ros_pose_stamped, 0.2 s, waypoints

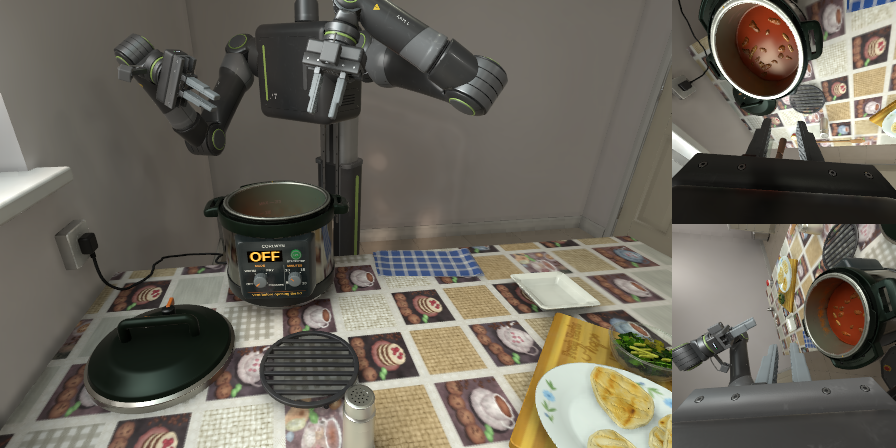R 486 99 1186, -24 87 -43, 13 -41 -90, 15. L 406 339 1179, 38 -4 -92, -32 93 -17, 33. Camera 995 812 1281, -73 -54 -42, -60 80 0
right_pose: {position: {x: 0.4861, y: 0.0988, z: 1.1862}, orientation: {x: -0.837, y: -0.121, z: 0.064, w: 0.529}}
right_gripper: {position: 0.0153}
left_pose: {position: {x: 0.4064, y: 0.3391, z: 1.1793}, orientation: {x: -0.177, y: 0.964, z: -0.053, w: 0.189}}
left_gripper: {position: 0.0329}

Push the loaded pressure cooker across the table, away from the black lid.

right_pose: {position: {x: 0.4858, y: 0.0990, z: 1.1871}, orientation: {x: -0.837, y: -0.120, z: 0.065, w: 0.529}}
left_pose: {position: {x: 0.4069, y: 0.3392, z: 1.1742}, orientation: {x: -0.170, y: 0.966, z: -0.050, w: 0.188}}
left_gripper: {position: 0.0335}
